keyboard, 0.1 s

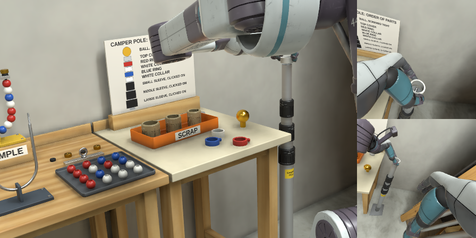R 626 201 1493, 0 100 0, -18 0 98, 119, tips 21 -14 152, 30 130 154, 6 130 155. L 393 292 1708, 47 71 53, 76 -1 -65, 26, tips 22 -26 153, 22 -88 155, 9 -56 78. Camera 1367, -2 29 96, 100 7 0

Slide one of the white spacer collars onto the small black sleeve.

L> f3 x15
